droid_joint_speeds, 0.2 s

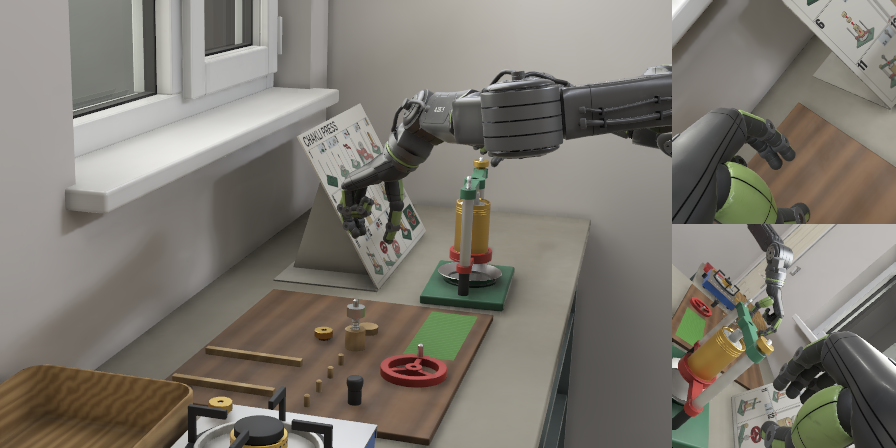R joints 53 30 -32 63 115 -84 -85, 553 -132 207, 11 59 -80, -15 80 58, 30, tips 15 25 124, 21 69 125, 4 70 125, -12 70 122, -28 72 109. L joints 83 68 -93 108 56 -54 52, 519 312 153, 1 -1 -100, -100 1 -1, 40, tips 15 -19 124, 24 -74 125, 6 -74 125, -10 -40 66, -21 -39 60. Torso joints 412. Base. Camera -393 1657 588, 57 -78 -25, -80 -60 2

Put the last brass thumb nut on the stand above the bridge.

[0.00, 0.00, 0.00, 0.00, 0.00, 0.00, 0.00, 0.68, 0.000, 0.000, 0.000, 0.000, 0.000, 0.000, 0.000, 0.000, 0.000, 0.000, 0.000, 0.000, 0.000, 0.000, 0.000, -0.20, 0.07, 0.04, -0.10, -0.51, -0.46, 1.09, 0.58, 0.000, 0.000, 0.000, 0.000, 0.000, 0.000, 0.000, 0.000, 0.000, 0.000, 0.000, 0.000, 0.000, 0.000, 0.000, 0.000, 0.000, 0.000, 0.00]
